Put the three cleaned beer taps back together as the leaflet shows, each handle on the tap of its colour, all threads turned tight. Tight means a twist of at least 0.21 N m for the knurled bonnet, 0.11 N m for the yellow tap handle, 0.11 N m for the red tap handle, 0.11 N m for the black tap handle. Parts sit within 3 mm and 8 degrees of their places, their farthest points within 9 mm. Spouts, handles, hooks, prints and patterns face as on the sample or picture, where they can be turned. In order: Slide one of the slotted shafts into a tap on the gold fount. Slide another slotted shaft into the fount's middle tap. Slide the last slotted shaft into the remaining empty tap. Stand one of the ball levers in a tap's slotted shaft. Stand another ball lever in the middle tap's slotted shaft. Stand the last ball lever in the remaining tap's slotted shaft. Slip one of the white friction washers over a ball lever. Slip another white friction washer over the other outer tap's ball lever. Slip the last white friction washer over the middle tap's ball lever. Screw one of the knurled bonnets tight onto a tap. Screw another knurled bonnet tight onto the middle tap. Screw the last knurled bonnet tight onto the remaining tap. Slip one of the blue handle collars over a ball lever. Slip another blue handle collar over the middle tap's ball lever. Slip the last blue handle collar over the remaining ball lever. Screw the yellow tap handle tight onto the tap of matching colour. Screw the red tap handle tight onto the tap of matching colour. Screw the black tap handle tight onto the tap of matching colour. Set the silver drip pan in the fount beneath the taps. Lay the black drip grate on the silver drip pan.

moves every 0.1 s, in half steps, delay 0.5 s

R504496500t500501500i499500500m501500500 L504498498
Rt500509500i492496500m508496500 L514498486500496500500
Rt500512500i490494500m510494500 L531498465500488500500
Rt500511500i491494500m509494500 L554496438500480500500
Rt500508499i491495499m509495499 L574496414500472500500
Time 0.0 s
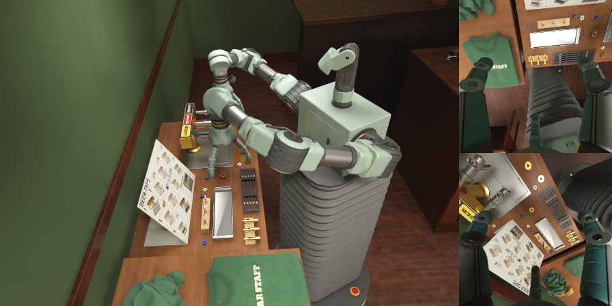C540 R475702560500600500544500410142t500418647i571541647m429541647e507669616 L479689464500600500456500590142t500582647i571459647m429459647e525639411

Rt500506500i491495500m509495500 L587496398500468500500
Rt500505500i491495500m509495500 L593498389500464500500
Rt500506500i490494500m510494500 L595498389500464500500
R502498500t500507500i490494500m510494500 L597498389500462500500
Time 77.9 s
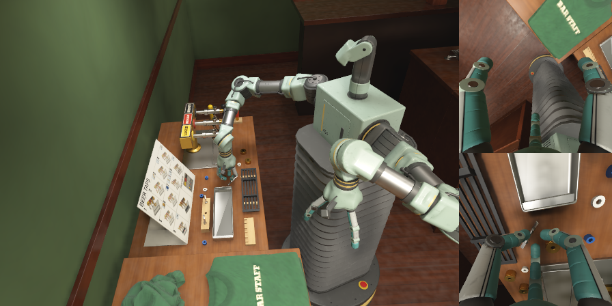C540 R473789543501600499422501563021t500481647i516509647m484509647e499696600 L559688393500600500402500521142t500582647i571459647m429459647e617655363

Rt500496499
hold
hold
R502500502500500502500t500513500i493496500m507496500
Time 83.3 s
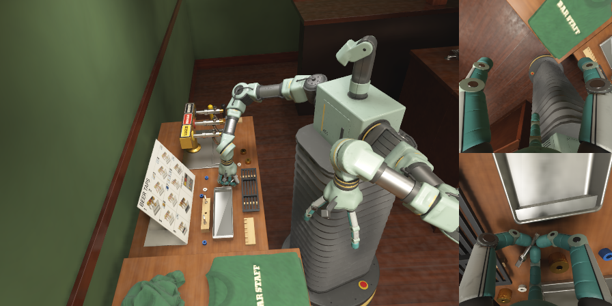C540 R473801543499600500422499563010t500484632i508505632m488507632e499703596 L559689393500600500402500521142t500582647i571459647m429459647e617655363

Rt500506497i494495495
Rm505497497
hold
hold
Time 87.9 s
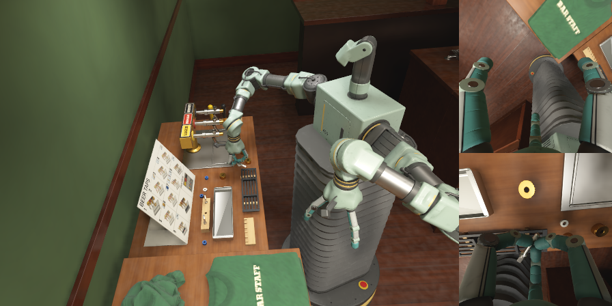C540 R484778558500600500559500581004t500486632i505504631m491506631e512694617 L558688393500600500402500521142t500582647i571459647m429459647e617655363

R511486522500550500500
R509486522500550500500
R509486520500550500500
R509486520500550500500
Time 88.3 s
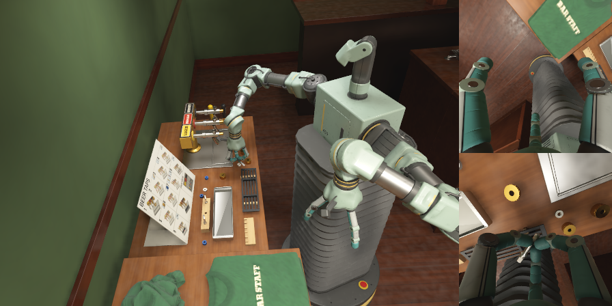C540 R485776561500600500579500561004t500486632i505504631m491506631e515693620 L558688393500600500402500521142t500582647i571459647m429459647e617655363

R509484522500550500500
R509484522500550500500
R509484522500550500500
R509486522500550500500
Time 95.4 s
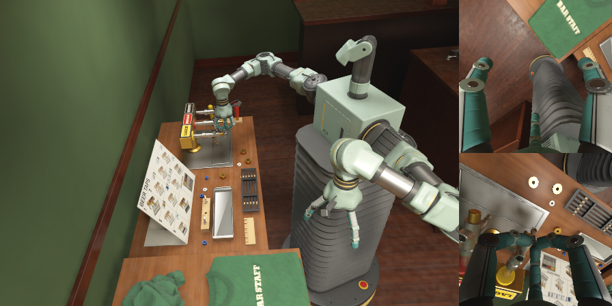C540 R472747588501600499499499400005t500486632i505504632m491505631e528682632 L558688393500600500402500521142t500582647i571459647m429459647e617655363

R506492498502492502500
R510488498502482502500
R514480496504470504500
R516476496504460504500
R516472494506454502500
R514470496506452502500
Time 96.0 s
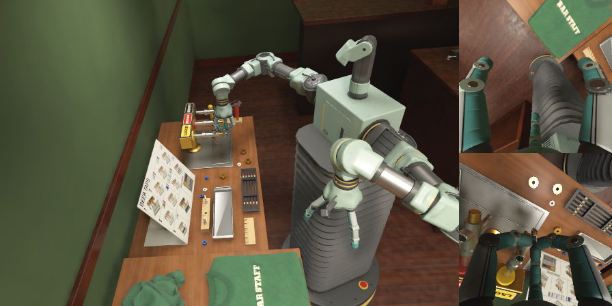C540 R472747588501600499499499400004t500486632i505505632m491505631e528682632 L558688393500600500402500521142t500582647i571459647m429459647e617655363

R510468494506452502500
R506468496506452502500
R502468496508450502500
R500468498508450502500
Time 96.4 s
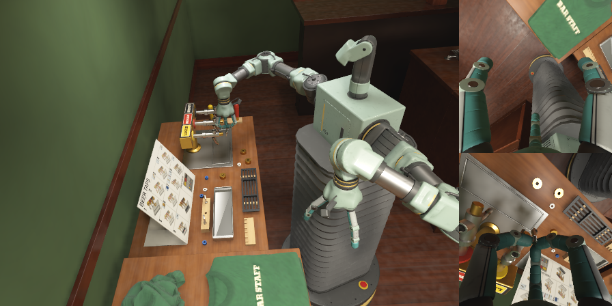C540 R474744588499600501516501401004t500486632i505505632m491505631e529681632 L558688393500600500402500521142t500582647i571459647m429459647e617655363

R494470498508450502500
R490470498508452500500
R486472498508452500500
R482476498508452500500
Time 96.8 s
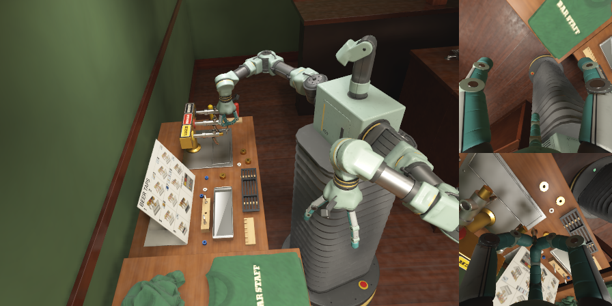C540 R475739587497600504545505411004t500486632i505505632m491505631e529680632 L558688393500600500402500521142t500582647i571459647m429459647e617655363

R480478501508452500500
R478482503508450500500
R476484503510450498500
R476486503510450498500
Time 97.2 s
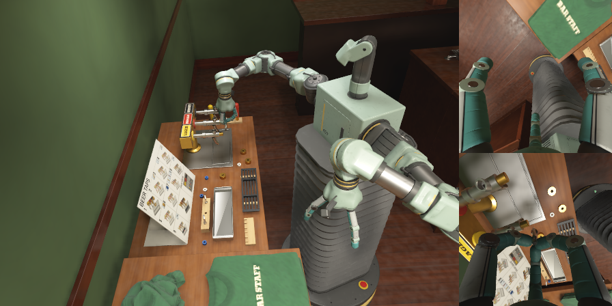C540 R474734587495600508568509427004t500486632i505505632m491505631e528680631 L558688393500600500402500521142t500582647i571459647m429459647e617655363

R474488503510452498500
R474488503510452498500
R474490503510452498500
R474494505510452498500
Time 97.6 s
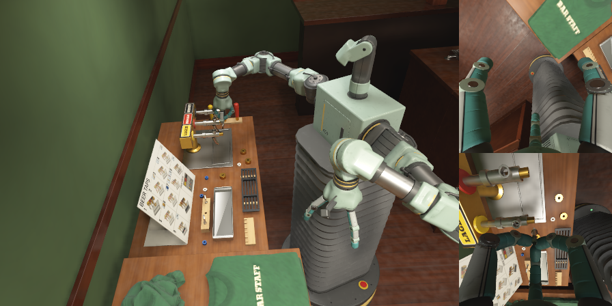C540 R470732587493599510583512446004t500486632i505505632m491505631e526680630 L558688393500600500402500521142t500582647i571459647m429459647e617655363

R474496505510452498500
R474498503510454498500
R476500503510458498500
R480504503510462498500
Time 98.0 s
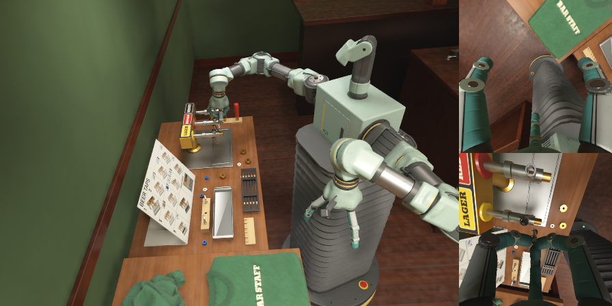C540 R466730588491599513595513471004t500486632i505505632m491505631e523680628 L558688393500600500402500521142t500582647i571459647m429459647e617655363

R488504502508470498500
R494504500506478498500
R498502500
hold
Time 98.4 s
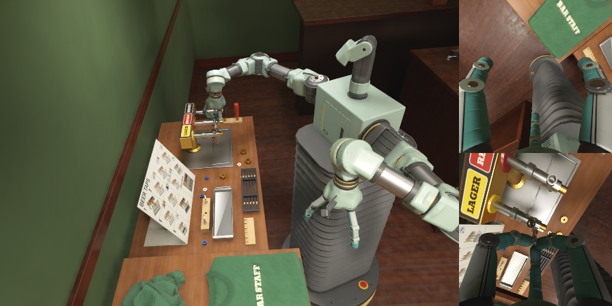C540 R460730588488598516599512501004t500486632i505505632m491505631e520679626 L558688393500600500402500521142t500582647i571459647m429459647e617655363

hold
hold
hold
hold
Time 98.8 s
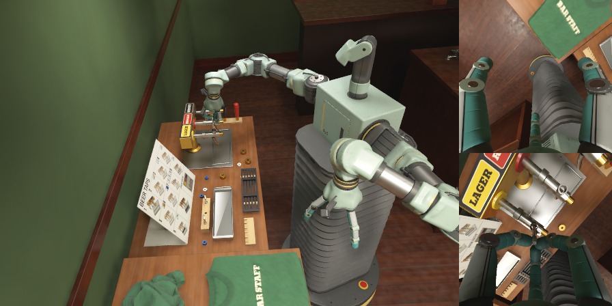C540 R458731589487598518598510515004t500486632i505505632m491505631e519680625 L558688393500600500402500521142t500582647i571459647m429459647e617655363

hold
R504500500
R504504500500498500500
R504508500e498498500
R504510500502498502500e496496498
R504512500502498502500
R504512498
R504512500
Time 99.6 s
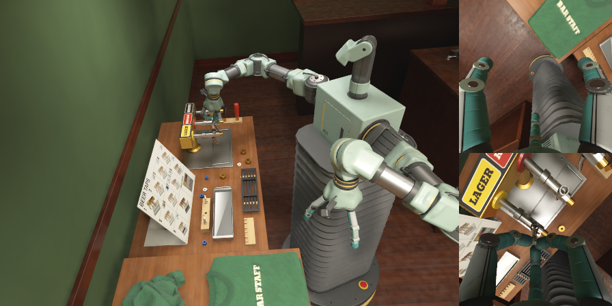C540 R458732588487597518598510516004t500486632i505505632m491505631e518680625 L558688393500600500402500521142t500582647i571459647m429459647e617655363

R504512500
R504514500
R504514500
R502512500
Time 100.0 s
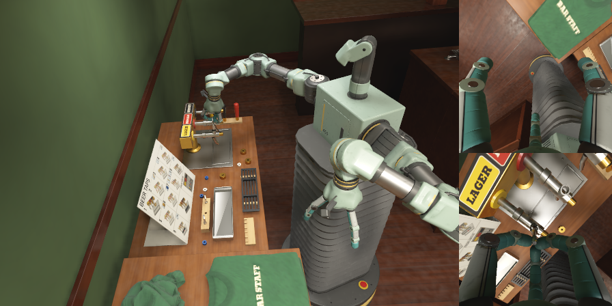C540 R458734589486597519598510517004t500486632i505505632m491505631e519679625 L558688393500600500402500521142t500582647i571459647m429459647e617655363

R502512500
R502512500
R502512500
R502512500
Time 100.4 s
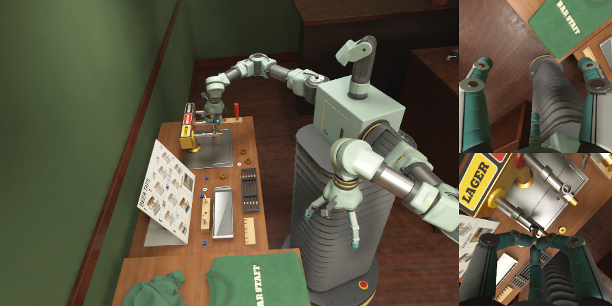C540 R459736588486597519598510518004t500486632i505505632m491505631e519680625 L558688393500600500402500521142t500582647i571459647m429459647e617655363

R502512500
R502512500
R502512500
R502512500
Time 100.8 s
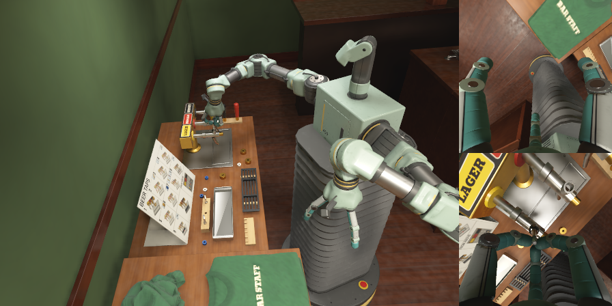C540 R459739588486597519598510518004t500486632i505505632m491505631e519681625 L558688393500600500402500521142t500582647i571459647m429459647e617655363

R504510500
hold
hold
hold
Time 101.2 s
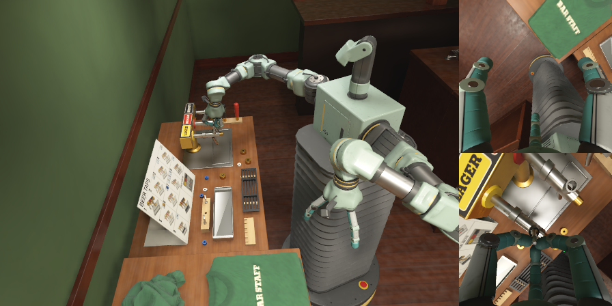C540 R459741588486597519598510518004t500486632i505505632m491505631e519682625 L558688393500600500402500521142t500582647i571459647m429459647e617655363

Ri499498499
Rt500500499i503500500m498501500
Rt500496500i509504501m494503501
R502498500t500495500i511505501m493504502
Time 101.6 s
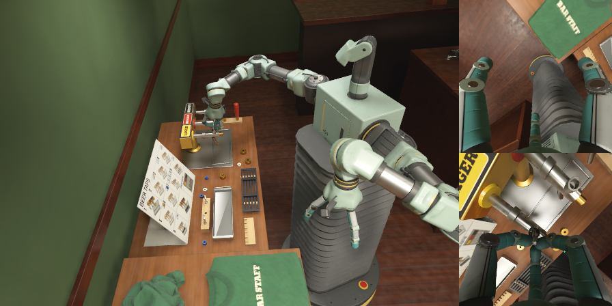C540 R459743588486597519598511518004t500486632i505504631m491505631e519682625 L558688393500600500402500521142t500582647i571459647m429459647e617655363

Ri509505501m494504502
hold
hold
hold
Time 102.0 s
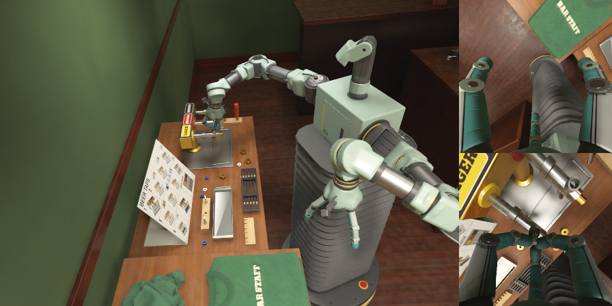C540 R459743588486597519598510518005t500486632i506504631m491505631e519682625 L558688393500600500402500521142t500582647i571459647m429459647e617655363

hold
hold
R502478500
R502460500
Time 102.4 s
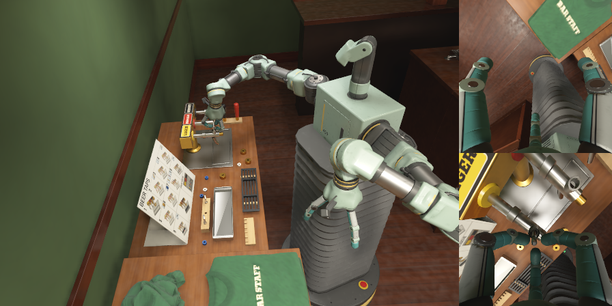C540 R459743588486597519598510518021t500481632i516509632m484509633e519682625 L558688393500600500402500521142t500582647i571459647m429459647e617655363

R502444500
R502440500
R502446500
R502458500
R502474500
hold
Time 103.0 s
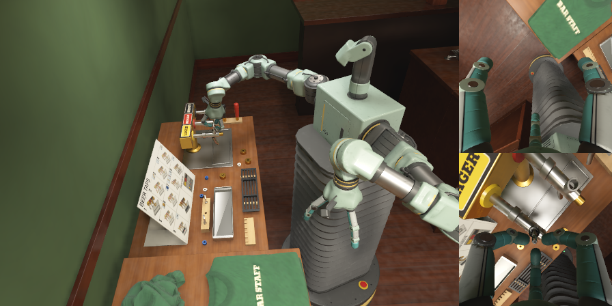C540 R459740588486597519598511518022t500481632i516510632m484510633e519681625 L558688393500600500402500521142t500582647i571459647m429459647e617655363

hold
hold
hold
Rt500497502i502501502m498501502
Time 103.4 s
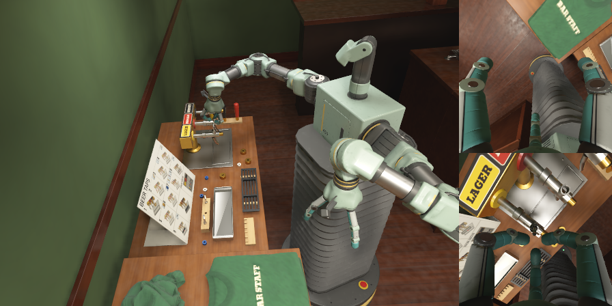C540 R459733588486597519598511518022t500481632i516510632m484510633e519679625 L559688393500600500402500521142t500582647i571459647m429459647e617655363

Rt500485511i514508511m486508511
Rt500465516i534519517m466519516
Rt500448512i547527512m453527512
Rt500457504i542524503m458524503
Rt500471498
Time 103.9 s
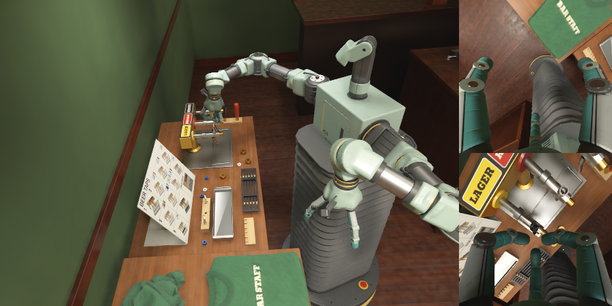C540 R459731588486597519598510518022t500481632i516510632m484510633e519679625 L558688393500600500402500521142t500582647i571459647m429459647e617655363

Rt500487498
hold
hold
R503508480t500512500i493496500m507496500
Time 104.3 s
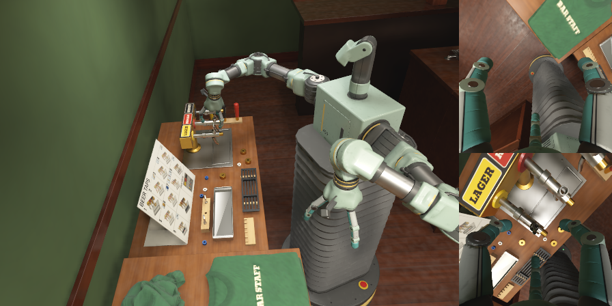C540 R459731588486597519598510518108t500438649i554531650m446531650e519679625 L558688393500600500402500521142t500582647i571459647m429459647e617655363

R505522456498498498500i490494500m510494500
R504538426496498496500t500511499i490494499m509495499
R503548404494498494500t500506499i491495499m509495499
R499554388492498494500t500505500i491495500m509495500
R495556380492500494500t500505500i489494500m510494500
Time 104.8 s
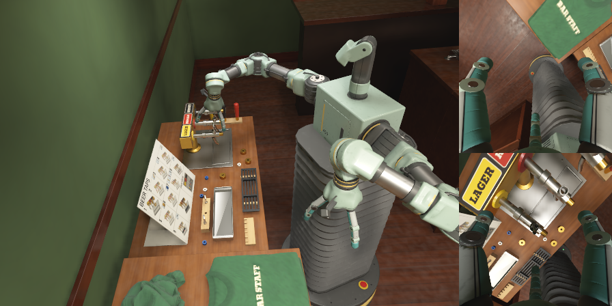C540 R459731588486597519598510518142t500419647i571541647m429541647e518679625 L558688393500600500402500521142t500582647i571459647m429459647e617655363

R491556378492500494500t500505500i489494500m511494500
R489556378492500494500t500507500i490494500m510494500
R487556378492498494500t500507500i490494500m510494500
R483554378492498496500t500508500i490494500m510494500
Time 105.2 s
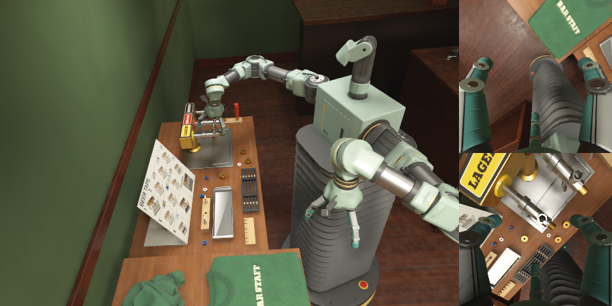C540 R459738576488598517598509518118t500433647i558533646m442534647e511682618 L558688393500600500402500521142t500582647i571459647m429459647e617655363

R481554378492498496500t500508500i490494500m510494500
R477552379490498496500t500509500i490494500m510494500
R475552379490500494500t500509500i490494500m510494500
R473552381492500494500t500511500i490494500m511494500
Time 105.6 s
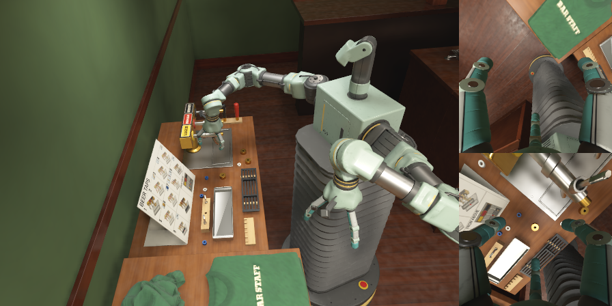C540 R458746559491599513598506518097t500439647i547527646m453527647e504687609 L558688393500600500402500521142t500582647i571459647m429459647e617655363

R471552383492500494500t500512500i489494500m511494500
R469550387492498496500t500512500i490494500m511494500
R471548399492498496500t500513500i495497500m505497500
R476542415t500513500i495497500m505497500
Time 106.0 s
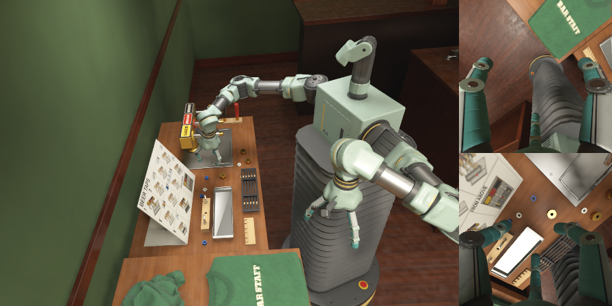C540 R455756539494599509598504519073t500449647i535520647m464521647e495694594 L558688393500600500402500521142t500582647i571459647m429459647e617655363

R482534438494500498500t500512500
R489528460t500502499i494496498m507496498
R493518480t500503500i499499500m501499500
Rt500503499i497498499m503498499
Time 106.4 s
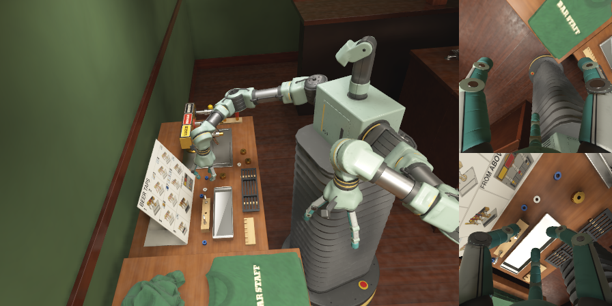C540 R450764519498600504598501519045t500463647i523514647m476514647e490700576 L558689393500600500402500521142t500582647i571459647m429459647e617655363

Rt500508498i494497498m506497498
Rt500501500i499500500m500500499
Rt500500501i502502501m497502501
Rt500498501
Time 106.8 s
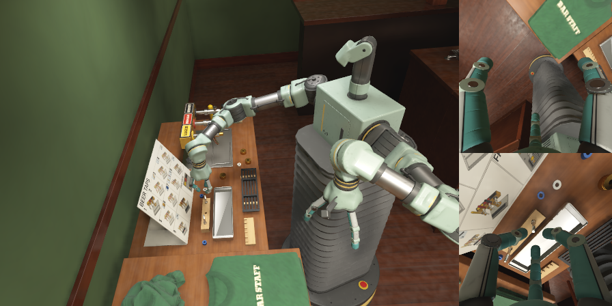C540 R447771507500600501598500519028t500476647i518511647m482511647e488704563 L559689392500600500402500521142t500582647i571459647m429459647e617655363

hold
hold
Ri501500500
hold
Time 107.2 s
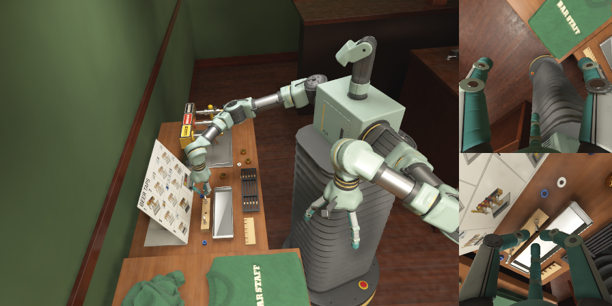C540 R446772506500600501598500519018t500481645i514508645m486508645e489705562 L559688393500600500402500521142t500582647i571459647m429459647e617655363

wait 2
R502514504
R502530506498500500500
R504540506
R502538504
R502532504
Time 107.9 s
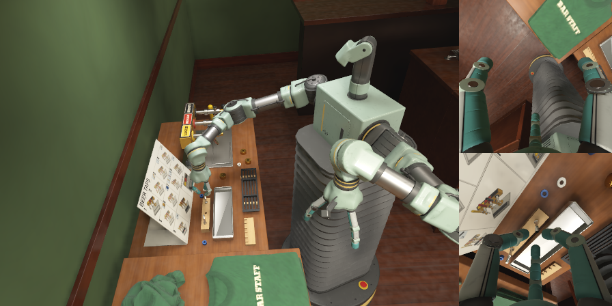C540 R446772506500600501598500519026t500479646i518510646m482511647e489705562 L559689393500600500402500521142t500582647i571459647m429459647e617655363

R502524502
hold
hold
R502500502
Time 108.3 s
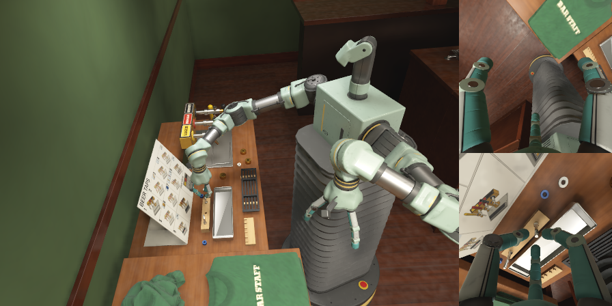C540 R446777506500600500598500519026t500479646i518510646m482511647e489707562 L559689393500600500402500521142t500582647i571459647m429459647e617655363

Rt500504500i497498500m504498500
Ri496498500m504497500
Rt500505500i496498500m504497500
Rt500505500i496498500m505497500
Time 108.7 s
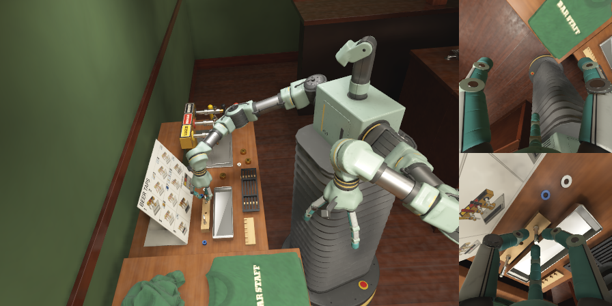C540 R446781506500600500598500519026t500479646i518510646m482511647e490710561 L559689393500600500402500521142t500582647i571459647m429459647e617655363

Rt500505500i496497500m505498500
Rt500505500i496497500m505497500
Rt500505500i496497500m505497500
Rt500505500i495498500m505497500
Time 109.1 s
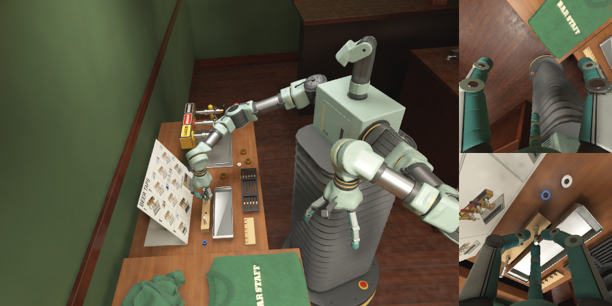C540 R446781506500600500598500519019t500482646i516509647m485509647e490710561 L559689393500600500402500521142t500582647i571459647m429459647e617655363

Rt500505500i495498500m505497500
Rt500501499i497499498m503498498
Rt500504497i493496495m507496495
Rt500507495i489494493m511494492
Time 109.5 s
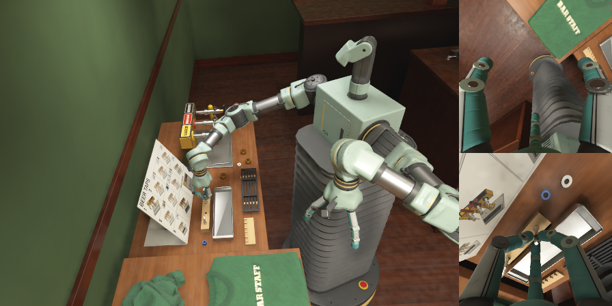C540 R446781506500600500598500519008t500488646i511506647m490506647e490710561 L559689393500600500402500521142t500582647i571459647m429459647e617655363

Rt500509495i489494493m512494492
Rt500508496
hold
Rm511494494
